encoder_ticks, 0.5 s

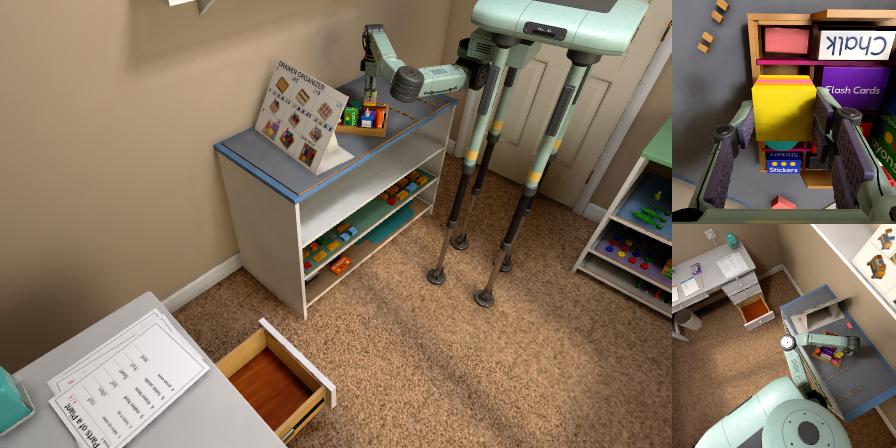R joints -80 98 78 124 77 96 108, 598 112 863, 0 0 -100, -45 89 0, 50. Torso joints 593. Base. Camera -256 1574 1695, 42 -59 -69, -81 -58 1
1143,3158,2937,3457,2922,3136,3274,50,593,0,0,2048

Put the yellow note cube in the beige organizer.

1143,3129,2993,3477,2983,3103,3270,41,593,0,0,2048
